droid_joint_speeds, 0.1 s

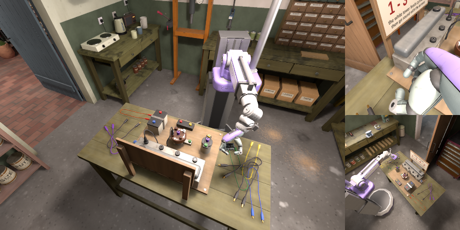R joints 1 91 59 -32 -59 113, 729 -91 1052, 63 16 -76, 2 -98 -18, 9, tips 17 27 104, 18 66 105, 6 36 86, -9 31 78, -18 32 70. Torso joints 706. Base. Camera 1155 -319 1762, -69 -9 -72, -11 99 -2

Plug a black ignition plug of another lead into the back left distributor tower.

[-0.25, -0.20, 0.093, -0.38, -0.55, 0.85, 0.90, 0.001, 0.018, 0.008, 0.000, 0.009, -0.002, 0.000, 0.000, 0.000, 0.000, 0.000, 0.000, 0.000, 0.000, 0.000, 0.000, 0.000, 0.000, 0.00]
